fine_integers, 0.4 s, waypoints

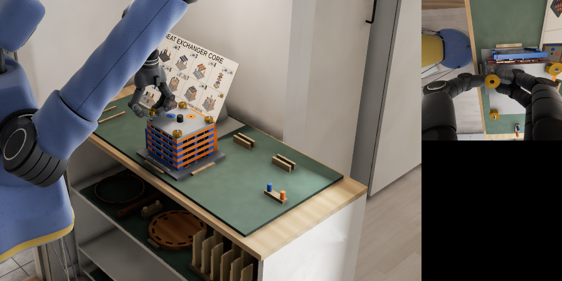R 535 131 181, 0 0 -100, 99 14 0, 19, tips 0 -23 158, 15 18 160, -15 18 160. Camera -184 -1652 1247, 40 75 -52, 89 -46 0
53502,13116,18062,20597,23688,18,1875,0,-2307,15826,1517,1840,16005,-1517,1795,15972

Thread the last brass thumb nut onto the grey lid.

53434,13964,17042,19406,24710,119,402,0,-1606,15522,1517,1185,15701,-1517,1282,15744
